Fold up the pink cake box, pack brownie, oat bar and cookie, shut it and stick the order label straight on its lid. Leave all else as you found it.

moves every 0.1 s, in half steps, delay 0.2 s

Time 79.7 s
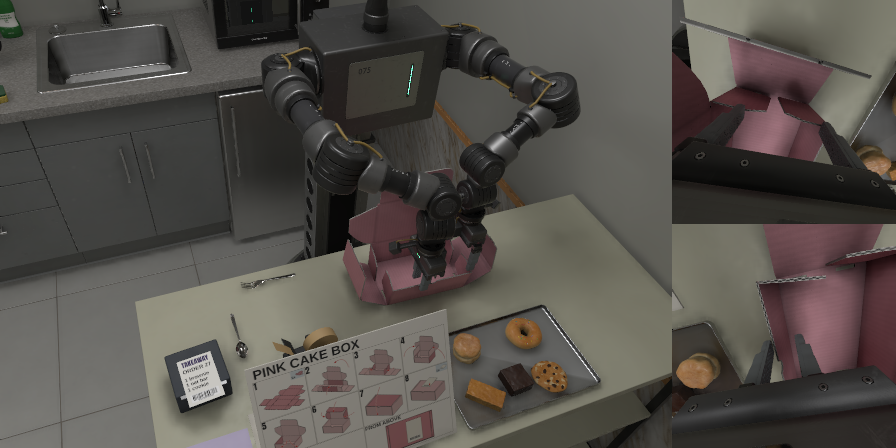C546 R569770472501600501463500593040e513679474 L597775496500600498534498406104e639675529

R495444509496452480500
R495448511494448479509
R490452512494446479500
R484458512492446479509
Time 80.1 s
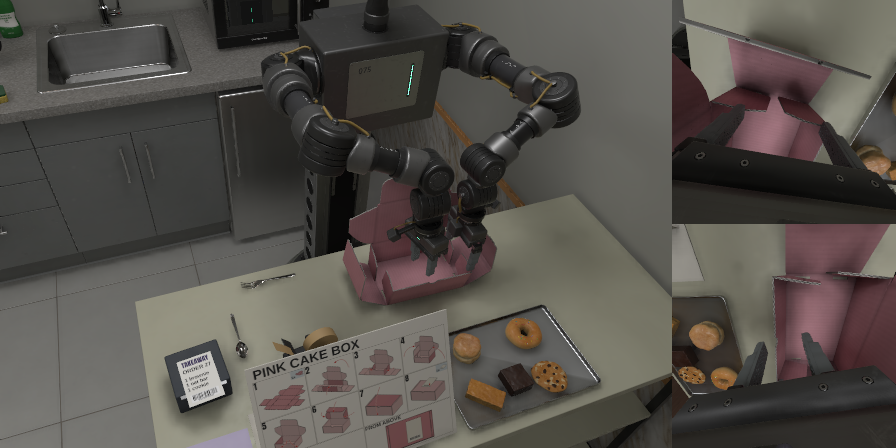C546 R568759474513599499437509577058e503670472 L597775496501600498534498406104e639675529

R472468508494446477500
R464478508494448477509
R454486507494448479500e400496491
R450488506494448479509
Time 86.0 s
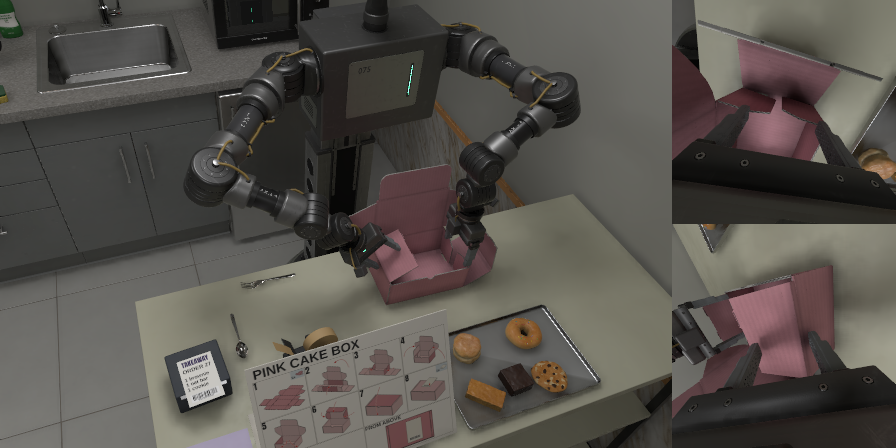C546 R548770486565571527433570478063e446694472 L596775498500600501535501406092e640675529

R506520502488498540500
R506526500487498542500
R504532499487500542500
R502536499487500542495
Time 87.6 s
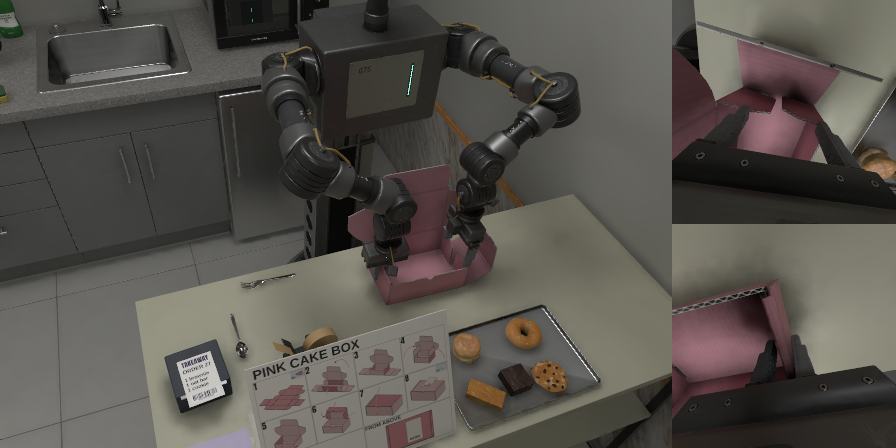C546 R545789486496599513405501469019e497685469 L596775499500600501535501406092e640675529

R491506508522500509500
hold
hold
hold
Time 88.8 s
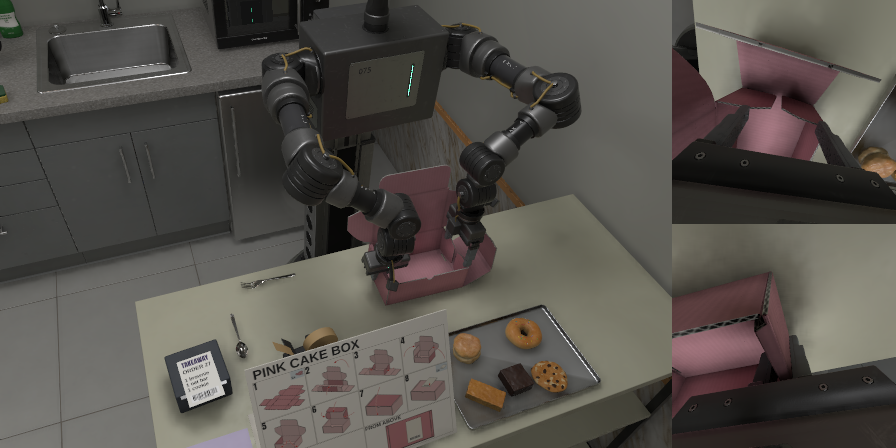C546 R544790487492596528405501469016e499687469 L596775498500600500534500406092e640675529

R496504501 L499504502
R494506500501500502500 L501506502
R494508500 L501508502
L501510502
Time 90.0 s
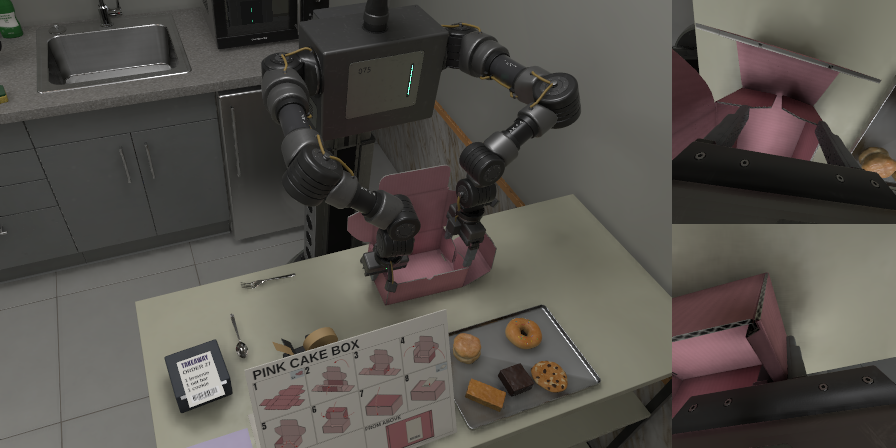C546 R543791487491596528405500469009e499688469 L596775498500600500534500406092e640675529

R500512500500500500507
R500522500
R500530500
R500532500500500500507
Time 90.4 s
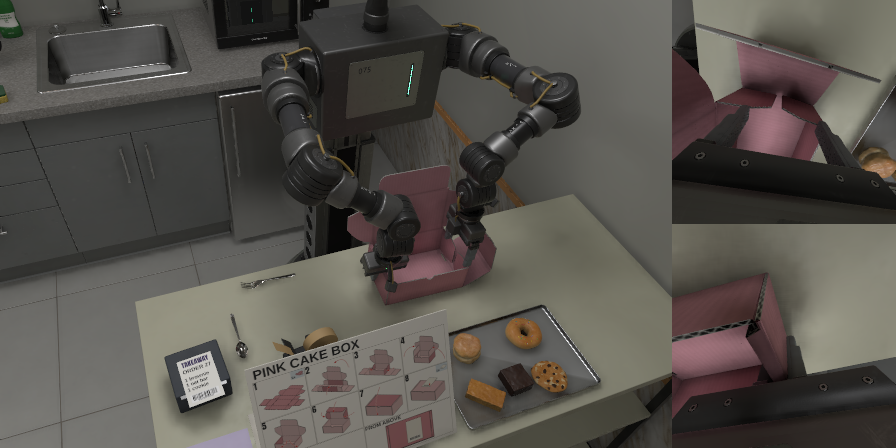C546 R543792487491596528405500469009e499689469 L596775498500600500534500406092e640675529

R500532500
R499530502504500501510
R499530504506500502506
R499530504
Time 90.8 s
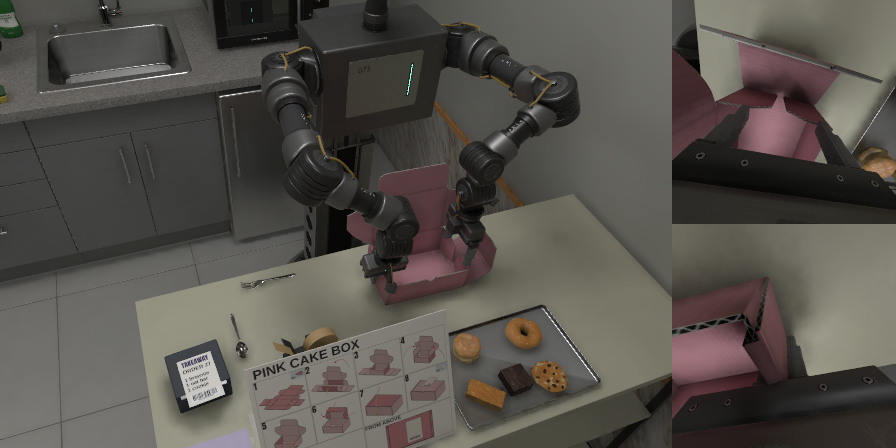C546 R543793486492596525405500469020e499690470 L596775499500600500534500406092e640675529

R497532503
R496532505
R496532505
R496532505511500505500
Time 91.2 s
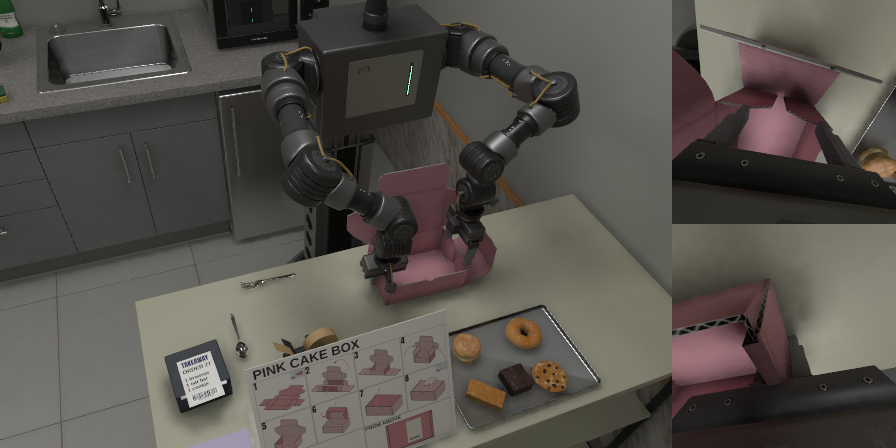C546 R543794486493597524405501469016e499690469 L596775499500600500534500406092e640676529

hold
hold
hold
R494520507 L503504497500500500518
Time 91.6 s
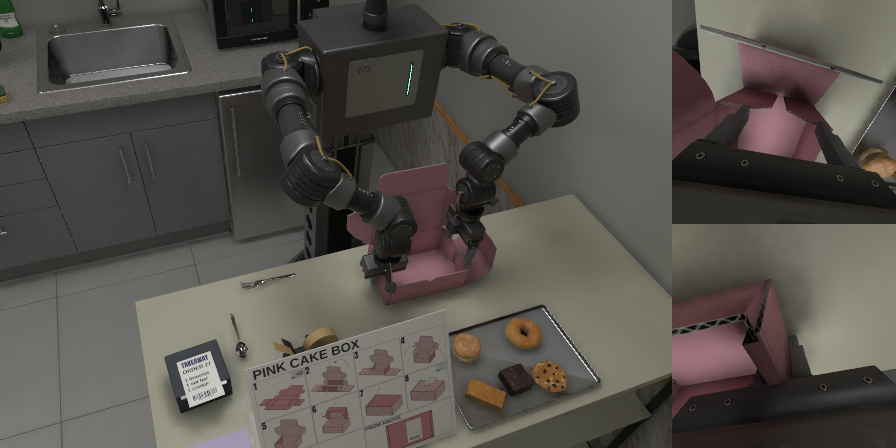C546 R543794486494597523405501469016e498690469 L596775499500600500534500406092e640676529

R494510507 L503488497
R494504507 L504450493
R496500505509500505484 L505412491499502502500
R497500503507500504500 L505412489494516505500
L505440491489534507500
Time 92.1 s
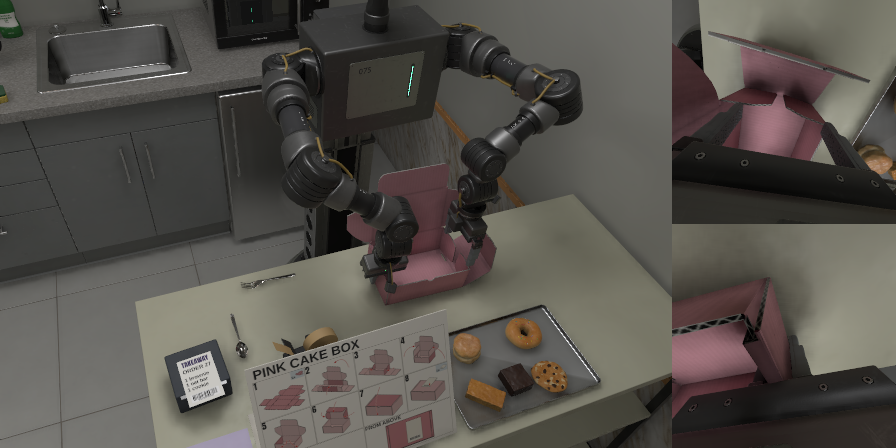C546 R543793486492596526405501469016e498690469 L597767498499600500534500406110e641670531

L507468492484548510500e537470530
L507478492482552511500
L506484495480554513500
L503484497480556513500
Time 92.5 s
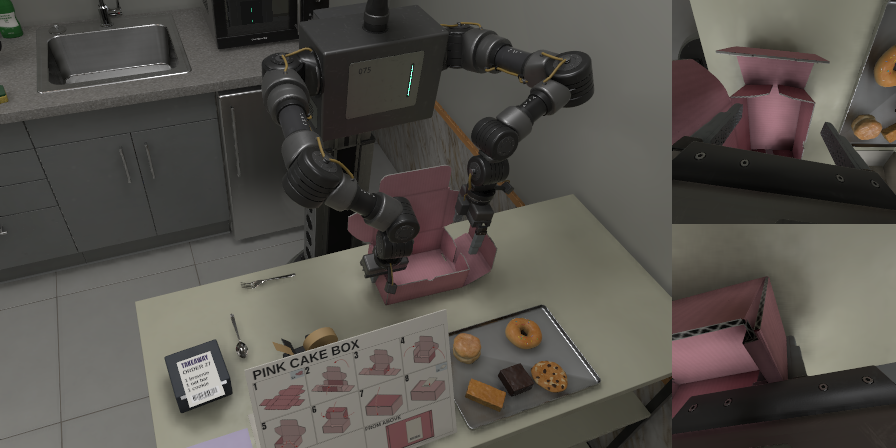C546 R543793486491596527405500469009e499690469 L598758496493599492509493401110e647663536

L504484499480556513500
L506484500482554511500
L507486504482554511500
L508486507481554513500e549502544
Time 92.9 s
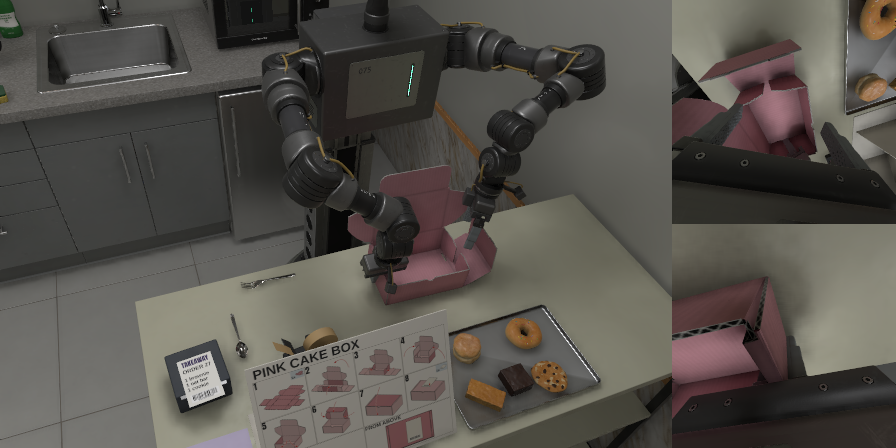C546 R543793486491596527405500469009e499690469 L599755496481597485474480405110e656663543

L509486513481554513500
L510486516480554513500
L510486516480554513500
L511488518481556513500
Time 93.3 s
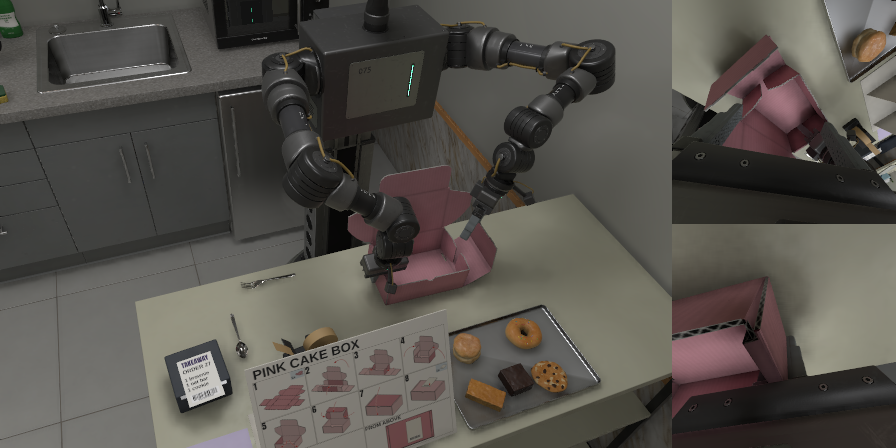C546 R543793486491596527405500469009e499690469 L601752499466592482443464426110e664664551

L512490516481556513500
L510494516481554513500
L512498516481552513500
L518506518481548513500
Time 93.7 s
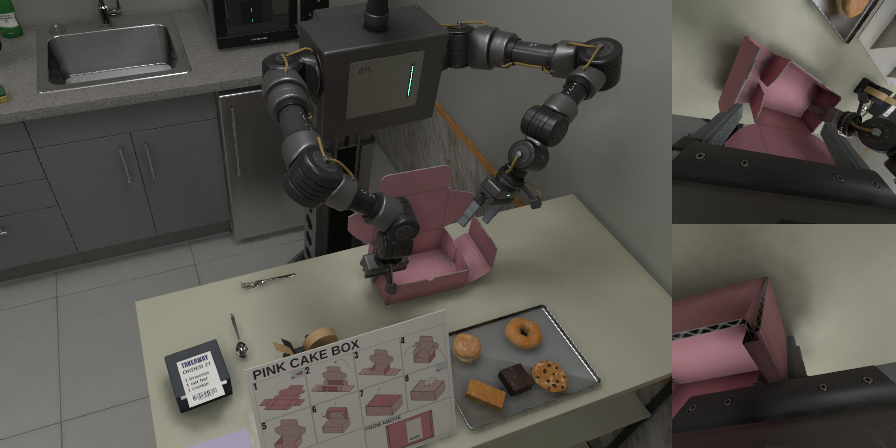C546 R543793486491596527405500469009e499690469 L603750502452587486425451456110e671667558

L535532521485534516500e536536540
L551562526488516519500e543558551
L544590520492502519500e533572537
L524598509496498513500
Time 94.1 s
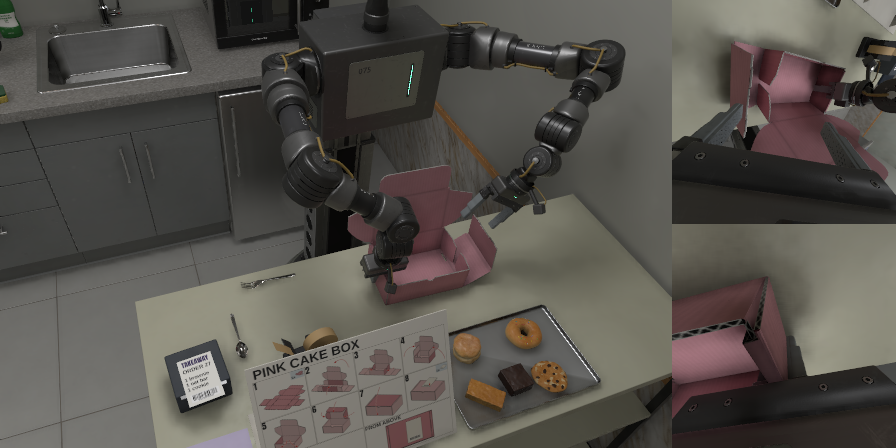C546 R543793486491596527405500469009e499690469 L608755505442581488423441475110e677673565

L506576502
L499540498499500502500
L498512499498500499500
L500504500
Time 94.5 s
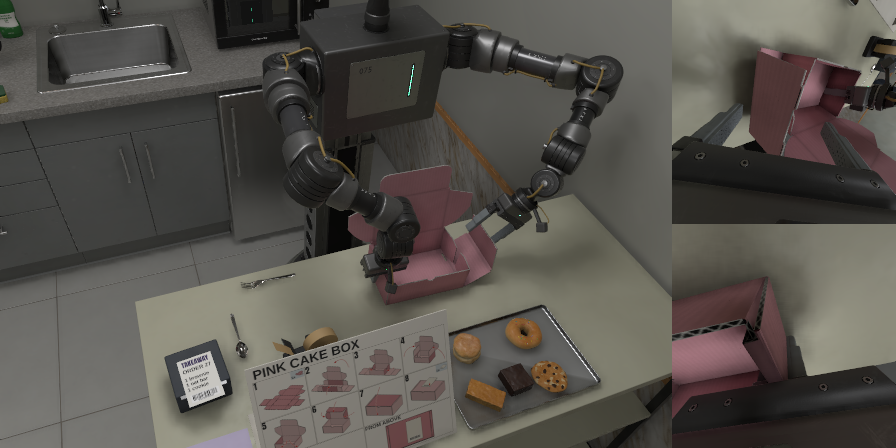C546 R543793487491596527405500469009e499690469 L611769506437577487427436476110e679684566

hold
hold
hold
L487528496
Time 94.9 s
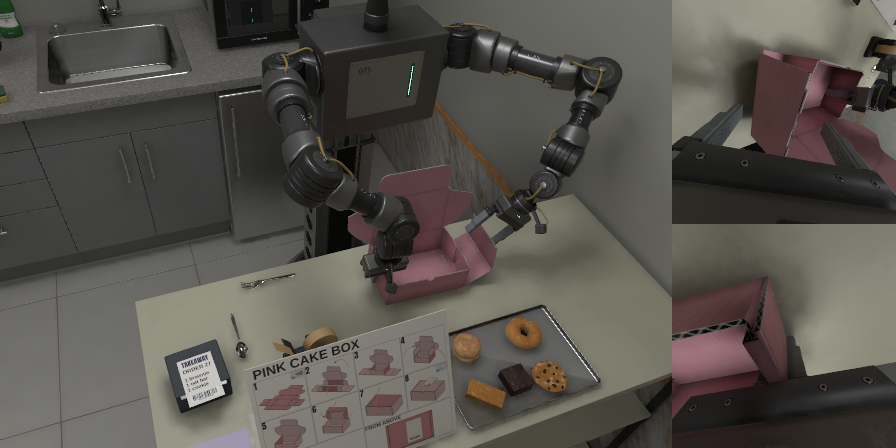C546 R543793487491596527405500469009e499690469 L611769506437577486427436476110e679684567

L475552493
L466562490
L467544486
L466520488
L470498489
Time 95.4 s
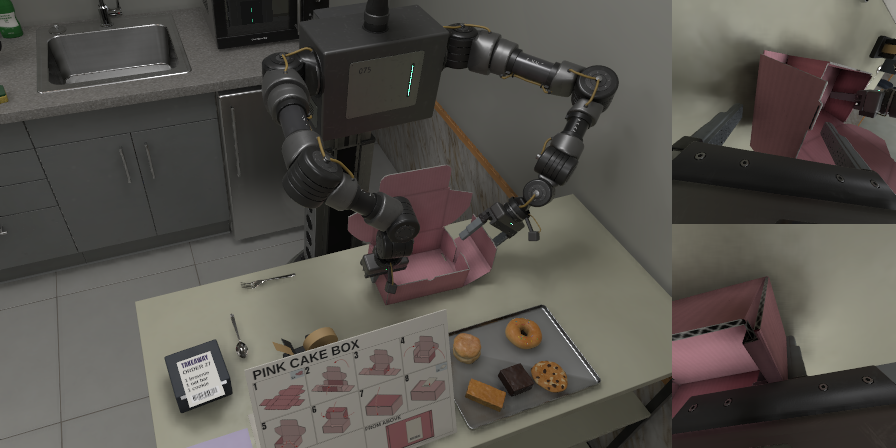C546 R543793487491596527405500469009e499690469 L606778505437577486427436476110e676691562

L473478492499500504500
L475466493498500508500
L474462490498500508500
L470464489498500508500
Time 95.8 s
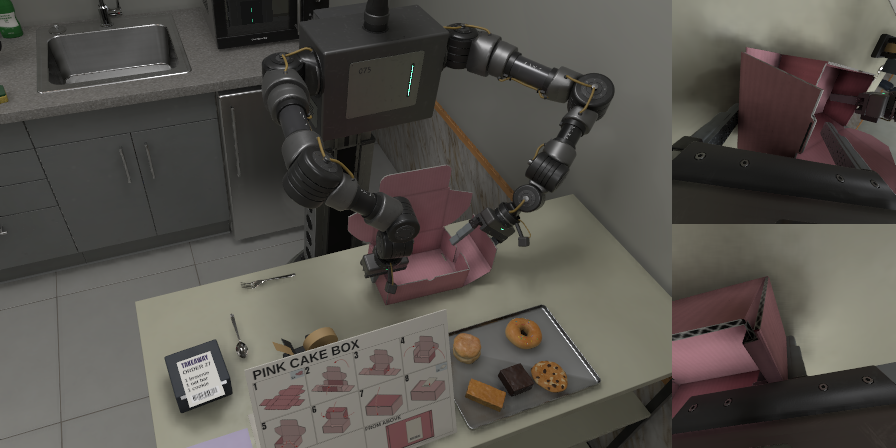C546 R543793487491596527405500469009e499690469 L601777503436576486428435476110e675691560

L464468487498500506500e492488485
L460472488498500506500e490492484
L455476484498500506500e485494479
L457480485498498506497
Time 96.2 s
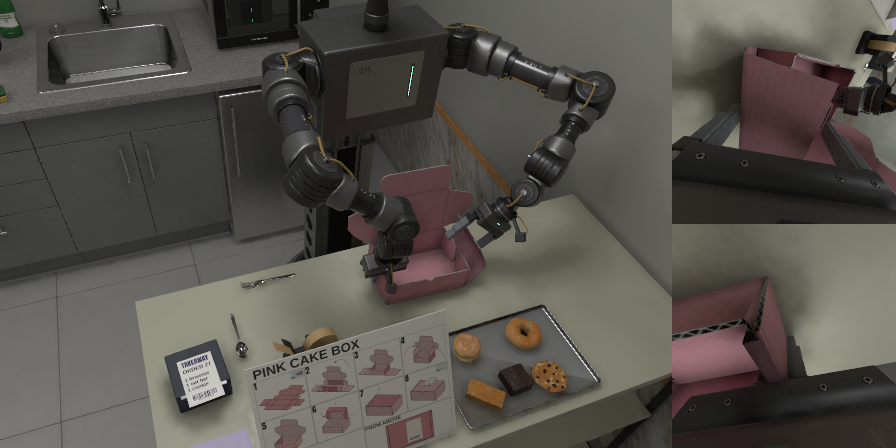C546 R543793487491596527405500469009e499690469 L595770501433573485431431477110e674689558

L470488489496498505500
L487498494496500505486
L504510501
L510514503499500504481
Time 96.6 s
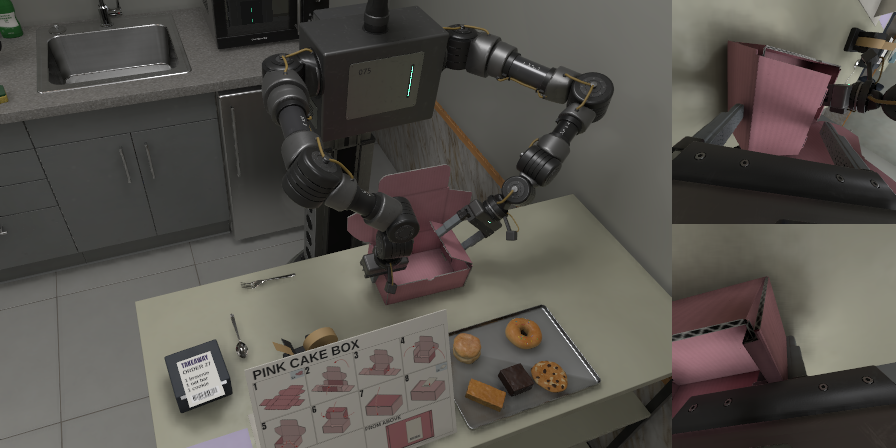C546 R543793486492596527405500469009e498690469 L589767499431570483433429478101e672690556

L513516504
L511514503500500500485
L510514503502502494500
L504512501503502489496
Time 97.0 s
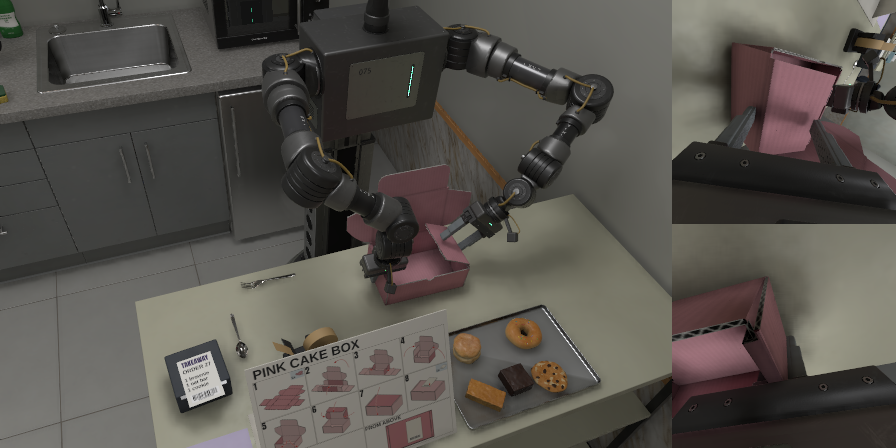C546 R543793486491596527405500469009e498690469 L591770500430570483434428478070e673691557

L498512499509502478500
L494514498514500469500
L494518498516500461500
L496524499515500458500
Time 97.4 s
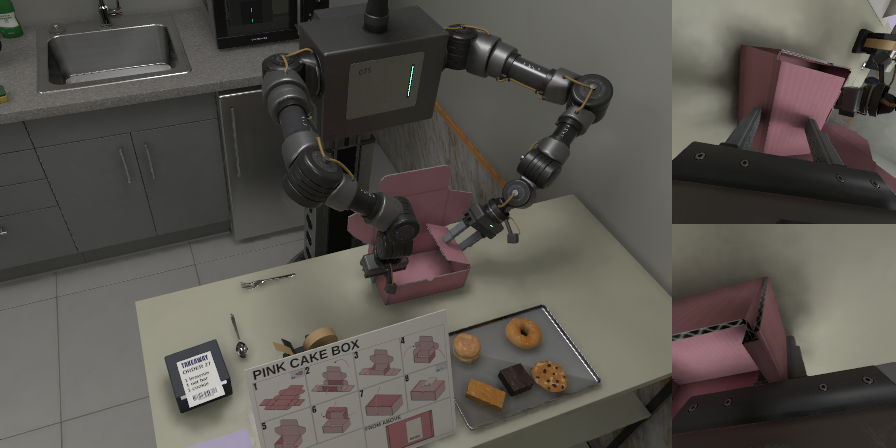C546 R543793486491596527405500469009e499690469 L592772500437576486427436476062e669687552

L496530499515502458500
L499534498515502458495
L501540498514500460500e415480435
L502542499513500462493e415486441
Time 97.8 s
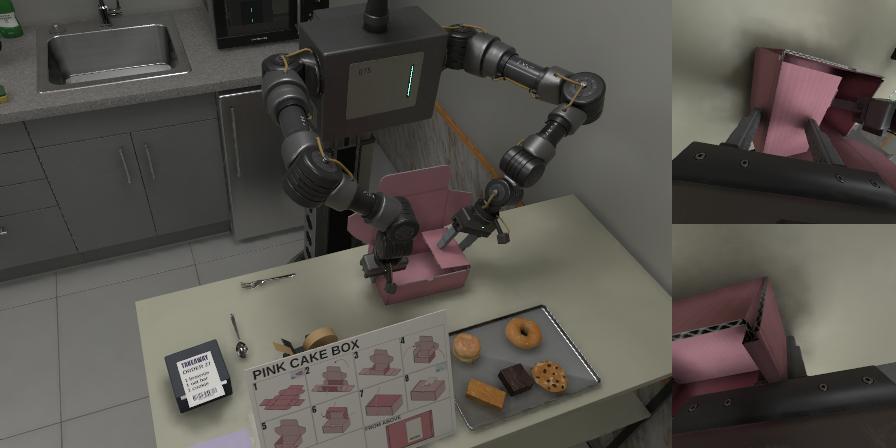C546 R543793486491596527405500469009e499690469 L591776500459591494413459472062e657681540

L506542502512500468500
L508540502511500472488
L513534504509500476500
L511532503506500479490
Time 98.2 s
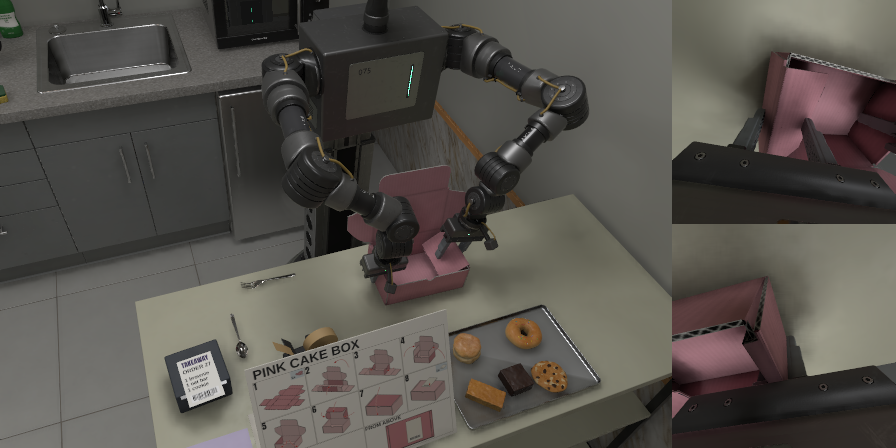C546 R543793486491596526405500469009e499690469 L591784500481598502407482469046e643680531

L515528507506500481486
L517524507507500483490
L514522510516500494490
L511518514526500504500
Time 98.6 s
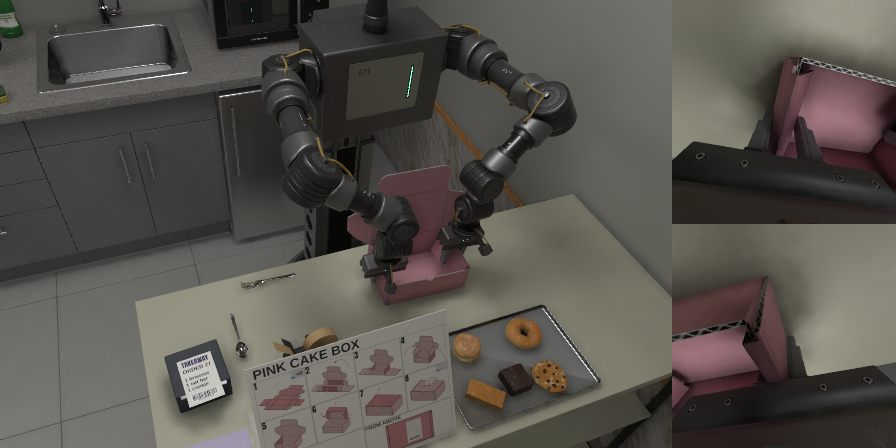C546 R543793486491596527405500469009e499690469 L594788501495600506405497469026e635681527

L506514516531500509497
L504508516531500509500
L500506513523500507500
hold
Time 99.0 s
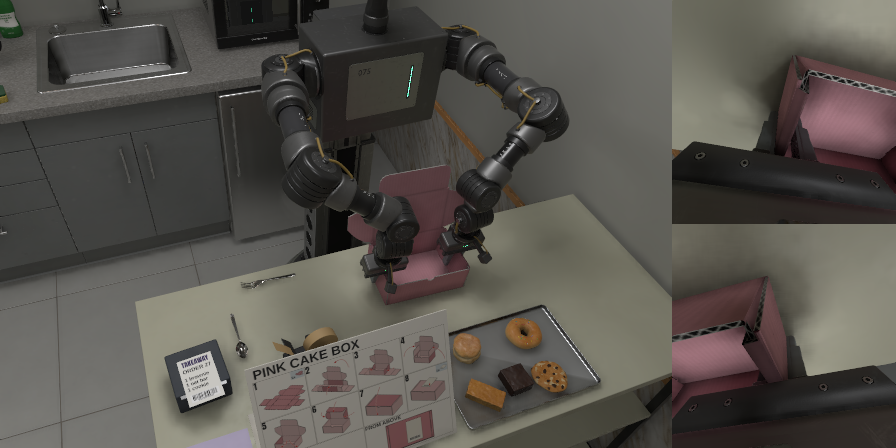C546 R543793487491596527405500469009e499690469 L595790503493598521405500469018e632684525

hold
L503502503500500500497
hold
L504502501
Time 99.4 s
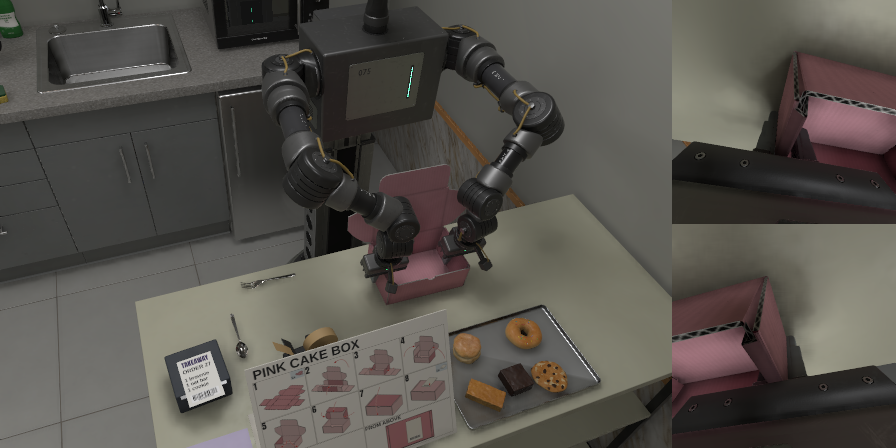C546 R543793487491596527405500468009e499690469 L595791504491596528405500469017e631685525

hold
L504502501502500501492
L504502501502500499492
L500502500500500500494
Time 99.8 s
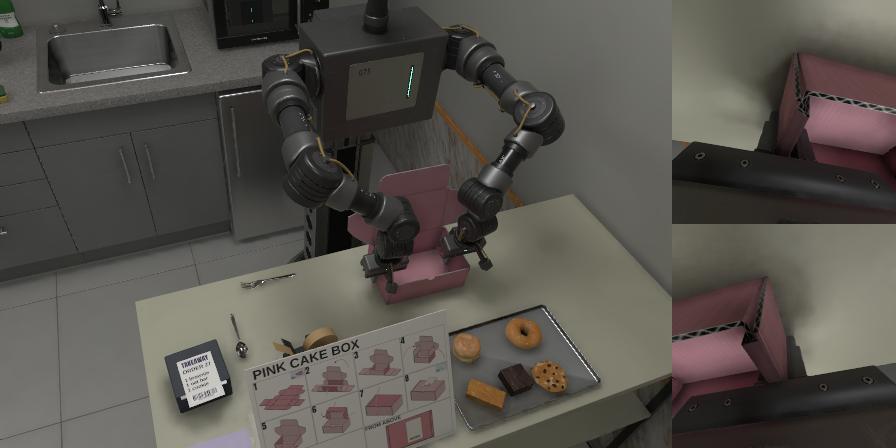C546 R543793487491596527405500468009e499690469 L595791504491596528405500469013e631685525

L499502502500500500494
L498502499500500500495
L498500499500500500495
L498500499500502500495
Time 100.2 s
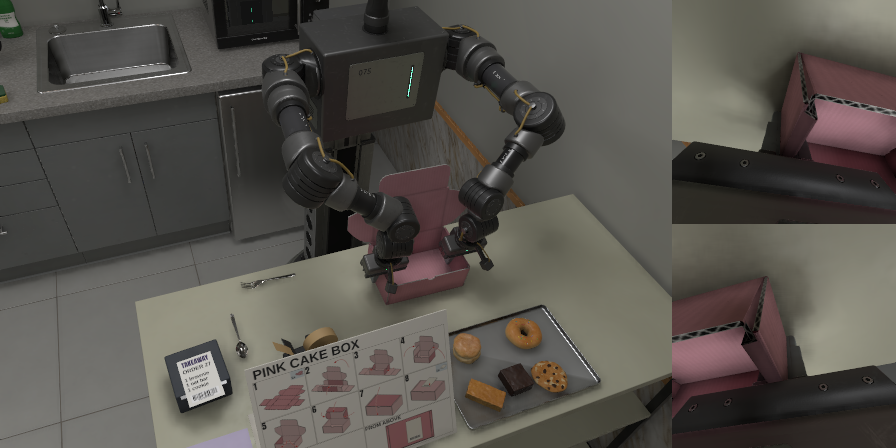C546 R543793487491596527405500468009e499690469 L595791504490596528405500468009e631686525

hold
hold
L498512499500500500507
L498522499
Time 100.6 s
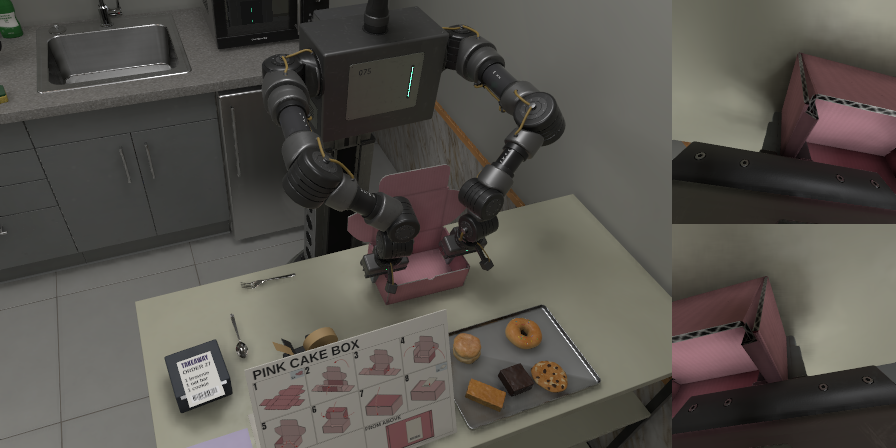C546 R543793487491596527405500468009e499690469 L595791504491596528405500468009e631686525

L498530499
L498532499502502501507e496534499
L498530501e496536499
L497530503506500502510e498538501
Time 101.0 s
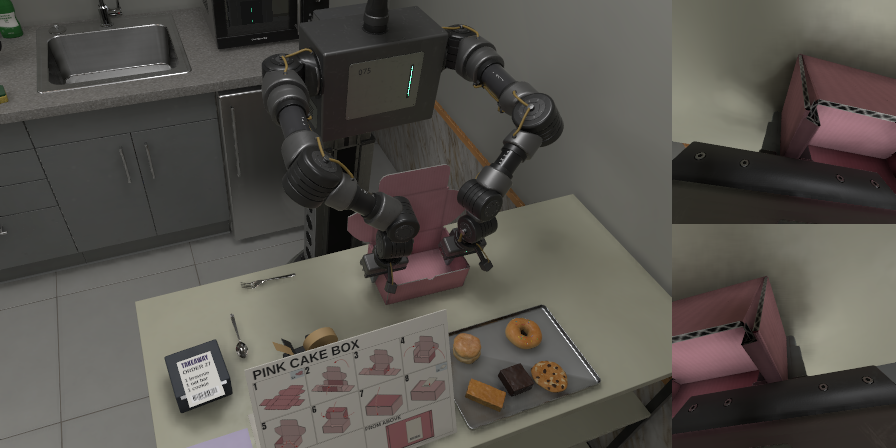C546 R543793487491596527405500469009e499690469 L595792504492596527405501468009e631687525

L496530505508500502506
L498530506
L498532506
L498534506510500503500
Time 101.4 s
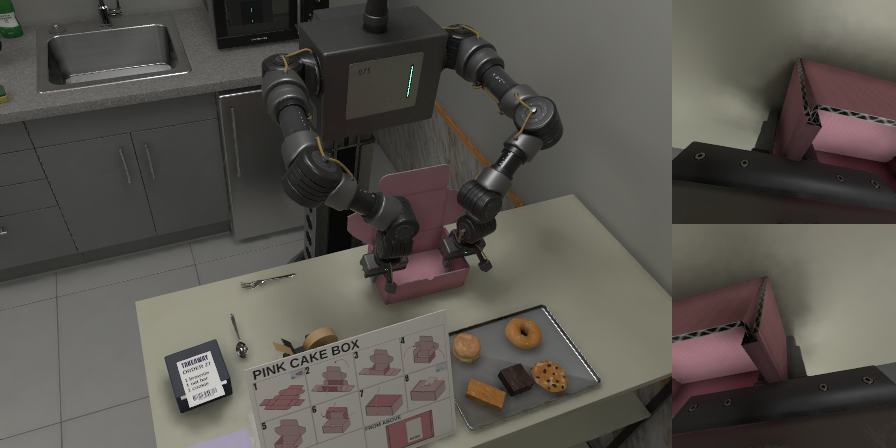C546 R543793487491596527405500469009e499690469 L595793503492597524405500469016e632689525

hold
hold
hold
hold
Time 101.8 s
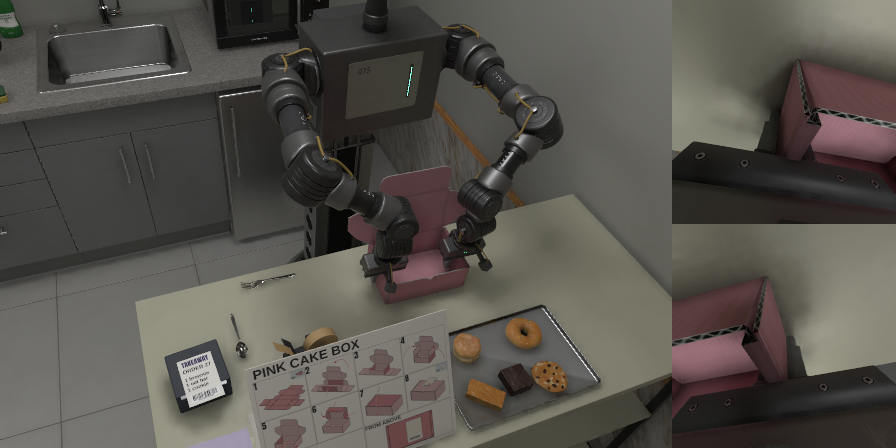C546 R543793487491596527405500469009e499690469 L595794503492597523405499469016e633690525

L499522510514500502503
L499510510514500502508
L499502510
L498490508
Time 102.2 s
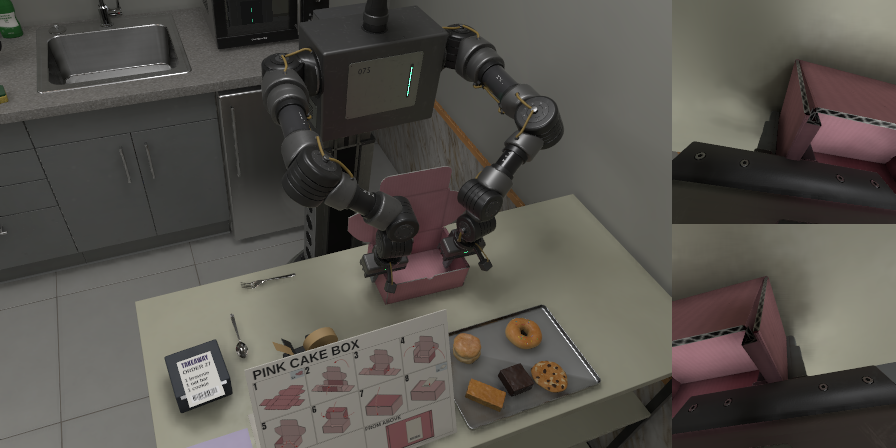C546 R543793487491596527405500469009e499690469 L595793503491597524405499468024e633689525

L498472506
L499452502504502501500
L504424495490500497500
R500504500 L505408491477500493491
